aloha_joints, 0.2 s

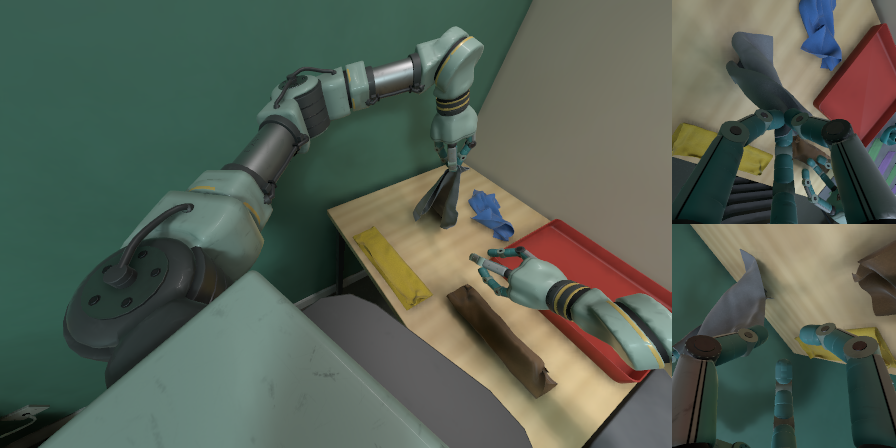R joints 77 47 -94 124 -150 44 91, 503 -47 139, 47 65 -60, -88 27 -40, 36, tips 0 -26 147, 22 13 147, -22 13 147. L joints 93 30 -79 77 -119 95 -22, 645 126 249, 27 -29 -92, 70 -59 39, 1, tips 0 8 148, 6 -4 148, -8 -5 149. Torso joints 361. Base. Camera 85 49 590, 49 41 -77, 64 -77 0
[1.620, 0.522, -1.372, 1.343, -2.081, 1.664, -0.387, 0.00, 0.000, 0.008, 0.148, 0.006, -0.004, 0.148, -0.008, -0.005, 0.149, 1.338, 0.819, -1.641, 2.171, -2.620, 0.775, 1.584, 0.25, 0.000, -0.026, 0.147, 0.022, 0.013, 0.147, -0.022, 0.013, 0.147, 0.361, 0.000, 0.000, 0.000]

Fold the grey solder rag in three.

[1.682, 0.539, -1.370, 1.353, -2.018, 1.736, -0.468, 0.03, 0.000, -0.006, 0.140, -0.010, 0.006, 0.137, 0.010, 0.007, 0.137, 1.365, 0.854, -1.655, 2.174, -2.525, 0.686, 1.523, 0.25, 0.000, -0.026, 0.147, 0.022, 0.013, 0.147, -0.022, 0.013, 0.147, 0.361, 0.000, 0.000, 0.000]
